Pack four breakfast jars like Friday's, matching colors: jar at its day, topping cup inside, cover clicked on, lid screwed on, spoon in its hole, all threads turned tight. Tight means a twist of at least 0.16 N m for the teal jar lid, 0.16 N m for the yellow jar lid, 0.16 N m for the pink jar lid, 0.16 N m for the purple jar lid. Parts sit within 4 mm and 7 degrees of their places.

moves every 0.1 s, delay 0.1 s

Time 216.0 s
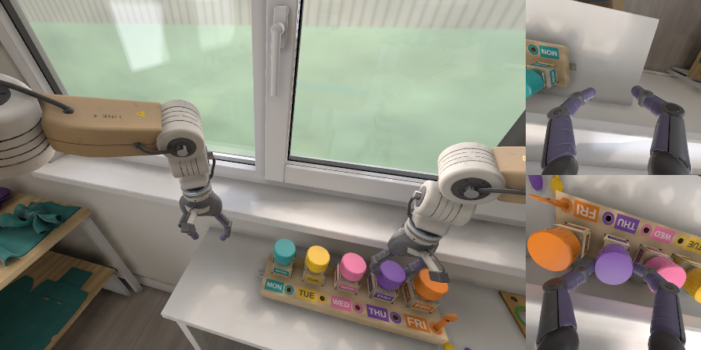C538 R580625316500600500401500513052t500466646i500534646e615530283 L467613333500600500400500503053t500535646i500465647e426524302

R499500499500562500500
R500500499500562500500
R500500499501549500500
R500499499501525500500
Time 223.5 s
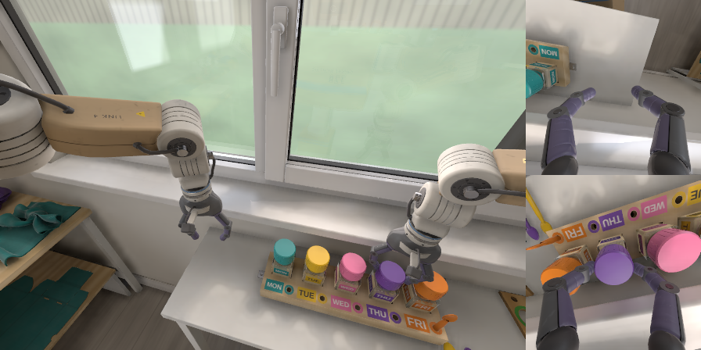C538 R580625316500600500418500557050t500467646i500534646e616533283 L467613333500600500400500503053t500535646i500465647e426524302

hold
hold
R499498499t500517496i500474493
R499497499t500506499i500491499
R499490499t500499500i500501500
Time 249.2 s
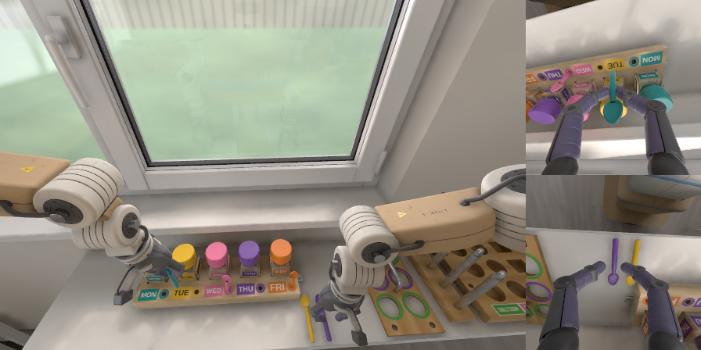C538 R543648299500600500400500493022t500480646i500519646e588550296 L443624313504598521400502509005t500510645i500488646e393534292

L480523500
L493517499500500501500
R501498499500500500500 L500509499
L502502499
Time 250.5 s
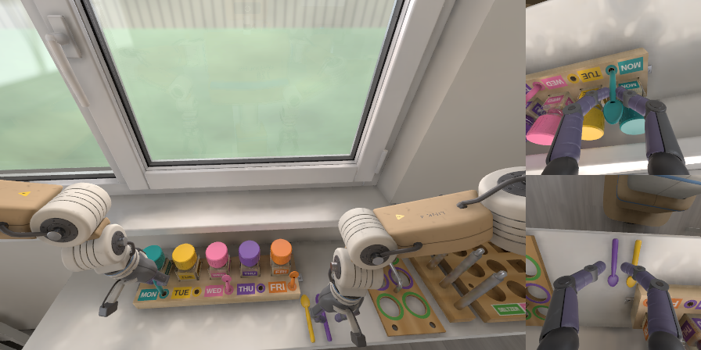C538 R543649299500600500400500493022t500480646i500519646e588551296 L434634313501597523401498511005t500510645i500488646e387540289

hold
hold
R500506499 L501502499500500499500
R500513499 L501506500
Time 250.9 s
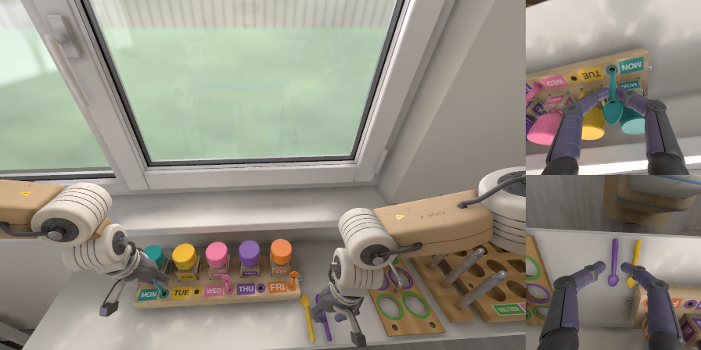C538 R543649299500600500400500493022t500480646i500519646e588551296 L434634313501597523401498512005t500510645i500488646e388540289

R500518499500501500500 L501508500
R499519499e494511499 L501507499
R500516499
R500511499 L501500499500500500500
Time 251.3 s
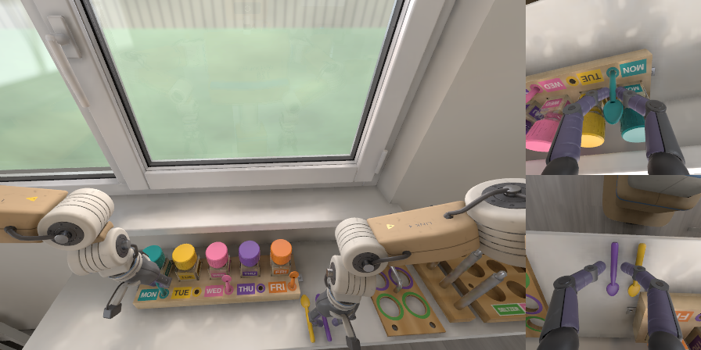C538 R543657299500600500400500494022t500480646i500519646e587555296 L434638314502597523401499512005t500510645i500488646e387543289

hold
R501501499
hold
hold
Rt500505500i500496500 L500505499t500487494i500520491
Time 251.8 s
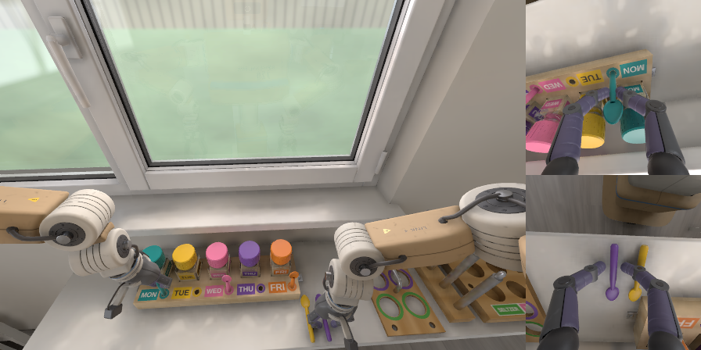C538 R543659299500600500400500494022t500480646i500519646e586557296 L434638314502597523401499512005t500510645i500488646e388543289

L500511499t500488494i500519491
Rt500505500i500496500 L501513498t500488495i500518492
Rt500505500i500496500 L501511498t500489495
Rt500505500i500496500 L501506499i500517492
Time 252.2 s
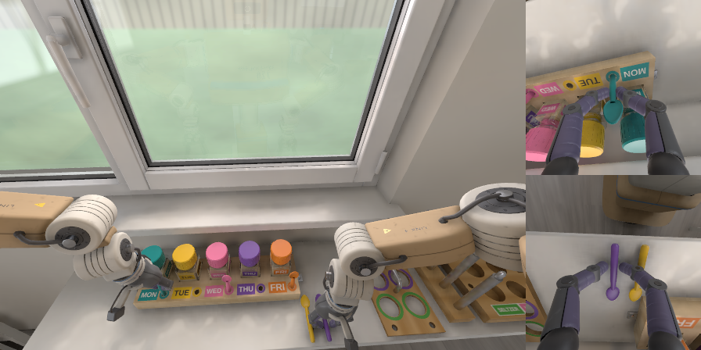C538 R543659299500600500400500494014t500485646i500516646e586557296 L434642314502597522401499511006t500510645i500488646e388546289

Rt500505500i500496500 L500502499
Rt500505500i500496500 Li500517493
Rt500503499i500496499
Rt500507496i500490495
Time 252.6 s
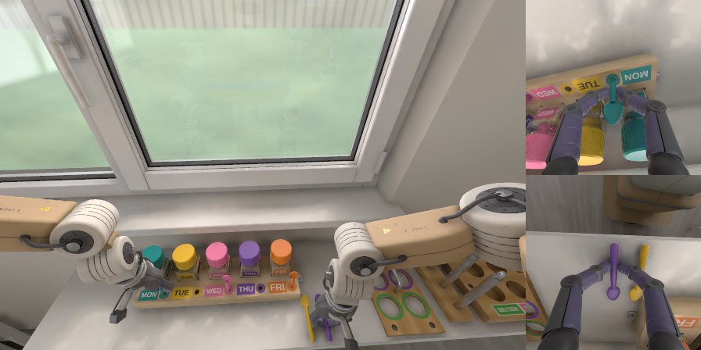C538 R543659299500600500400500494008t500488647i500513647e586557296 L434644314502597523401499512006t500510645i500488646e388547289

Rt500511494i500483492
R500498499t500510495i500485493 Lt500492497i500513495
R498489499t500508497i500487495 Lt500497499i500504499
R495478499501499500500t500507497i500489495 L500498497t500501500i500499500
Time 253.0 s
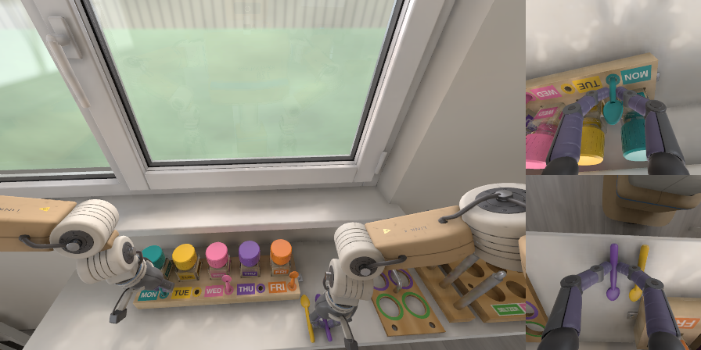C538 R543659299500600500400500494005t500490645i500511646e586557296 L434644314502597523401499512006t500510645i500488646e388547289

R483468498503496501500i500490496 L500492491t500503500i500497500
R472463496506491501500t500506498i500491497 L502485486499499498500t500505500i500495500
R464463489511483502500i500492497 L513478486495497494500t500519500i500483500
R462466484516475503500t500505498 L526475492490493490500t500517500i500485500
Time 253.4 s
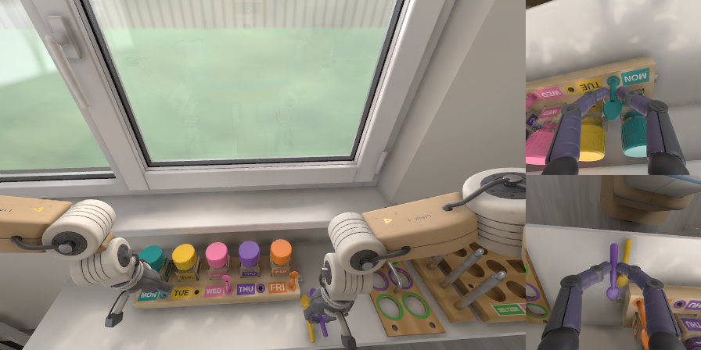C538 R536648298499600504401499488006t500489646i500511646e582551297 L434641311502597522401500511012t500514646i500485646e387546288

R463467493519469505500e473478503 L539476501485490486500t500511500e512487508
R466466506521466507500i500492497 L548477508482488484500i500496500
R472469518520469507500 L552479511481488483500
R477473523518473507500 L553480511479488483500
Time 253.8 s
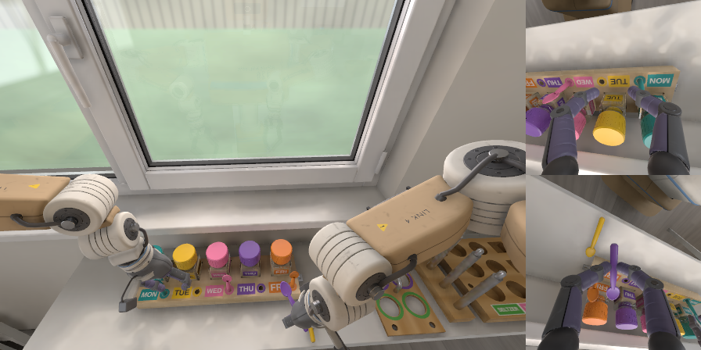C538 R521634297486595526414501450006t500489646i500512646e573542299 L449632310518598506402518497043t500530646i500471646e390541291

R485481519513481505500i500493497 L552480510479488484500
R491487513508489504500 L552480510478488485500
R496493505504495502500 L551481510477489486500
L551481510477490486500
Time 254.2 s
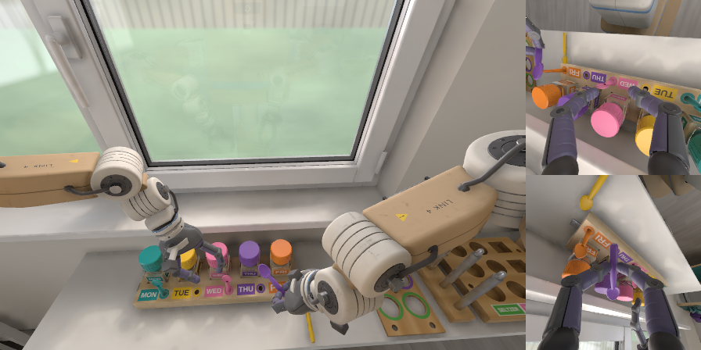C538 R513626305470588538431508428006t500489646i500512646e577539298 L470624314541590482411535472043t500530646i500471646e400543296

L549482509478490488500
L545484508479491490500
L533487506484494492500
L521491503490496495500
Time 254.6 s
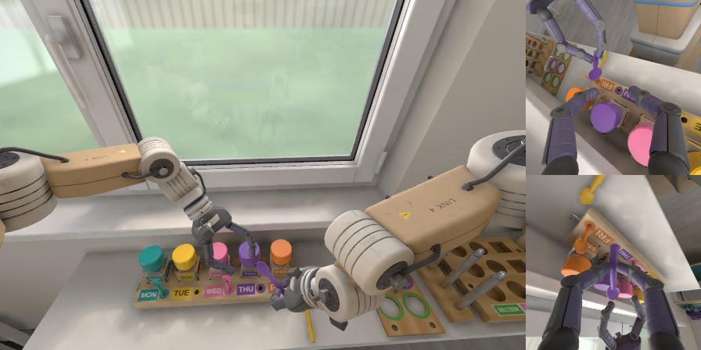C538 R512625306469587539432508427006t500489646i500512646e578539298 L490617318558573463422536449043t500530646i500470646e416548302

L509495501496498497500
L503498499499499499500
hold
hold
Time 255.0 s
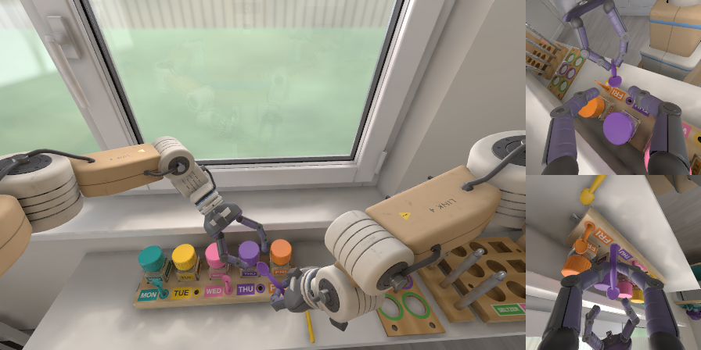C538 R512625305469587539432508427006t500489646i500512646e578539298 L496615320563566458426535443043t500530646i500470646e422549303

hold
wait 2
L499499497
hold
hold
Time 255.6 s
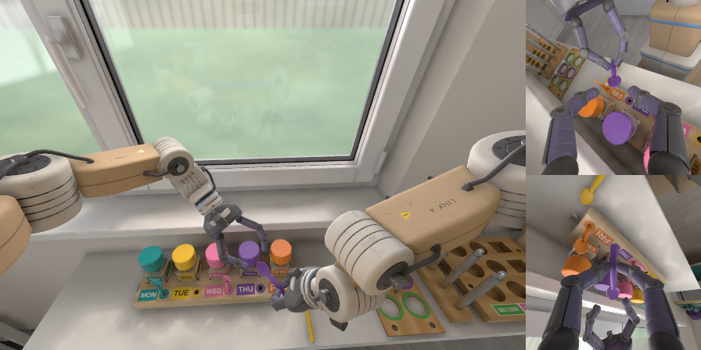C538 R512625306469587538432508427006t500489646i500512646e578539298 L495615319563566459426535443043t500530646i500470646e421549303

hold
L507504492t500495500i500505500
L514510486
L519515480t500495500
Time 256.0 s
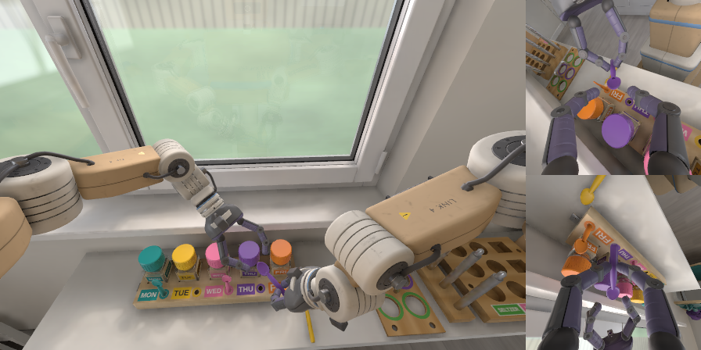C538 R512625306469587538432508427006t500489646i500512646e578539298 L497617318563566459426535443038t500528646i500473646e421550303

L521516479t500495500i500505500e505513499
L518512482t500495500
L512507488t500495500i500504500
R500498499 L506503493t500495500i500504500
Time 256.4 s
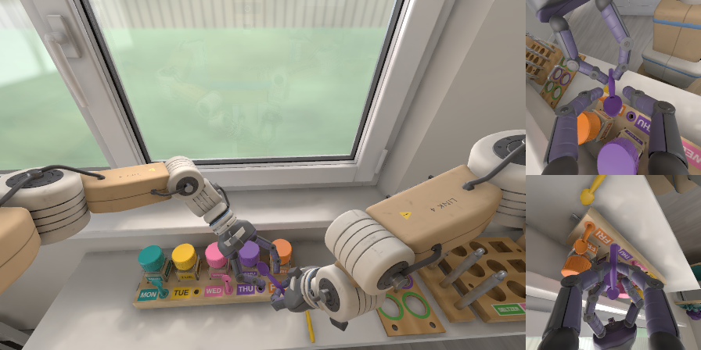C538 R512625306469587538432508427006t500489646i500512646e578539298 L505622311563566458426535443027t500521646i500478646e423555302

Lt500495500i500504500
Lt500495500i500504500
Lt500495500i500504500
Lt500496500i500504500
